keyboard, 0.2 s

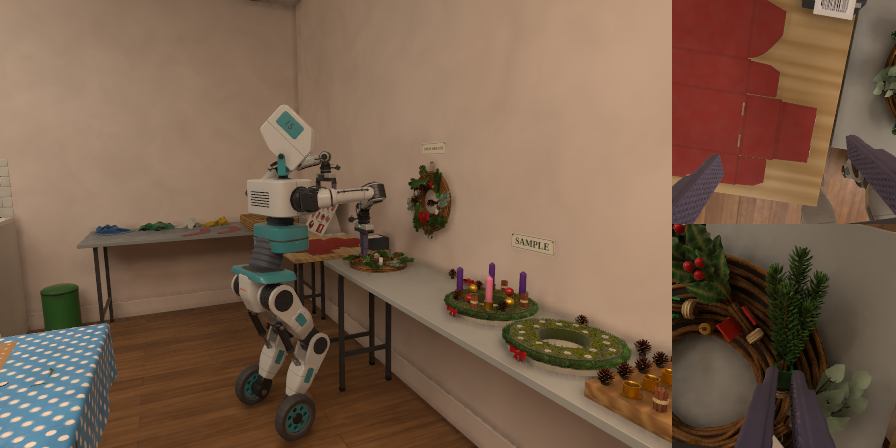R 145 483 2234, 0 100 1, -44 -1 90, 14. L -60 218 2462, 0 100 0, 64 0 -76, 128. Base. Camera 535, 0 14 99, 100 2 0

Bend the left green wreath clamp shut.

R> f9 s1 x1
